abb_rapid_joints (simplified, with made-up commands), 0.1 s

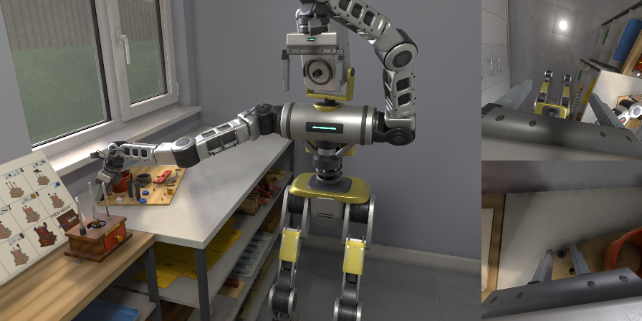R joints 69 39 96 56 119 62 -25, 261 -808 29, 12 -45 -89, -97 -25 0, 32. L joints 147 -3 -116 43 -32 115 -134, 404 13 485, 0 0 -100, 0 -100 0, 110. Torso joints 359. Base. Camera 1306 192 624, -88 -35 -33, -36 93 -3
T_ROB_R: MoveAbsJ [69.2,39.4,96.0,56.3,118.6,61.8,-24.7], v10, fine, tool0;
T_ROB_R: g_MoveTo 32.3;
T_ROB_L: MoveAbsJ [146.8,-3.1,-115.7,42.6,-31.5,115.2,-134.1], v10, fine, tool0;
T_ROB_L: g_MoveTo 110.0;
Set_torso [358.9];
Set_base [0.0,0.0,0.0];

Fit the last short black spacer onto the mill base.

T_ROB_R: g_MoveTo 0.3;
Set_base [-0.1,0.0,0.0];
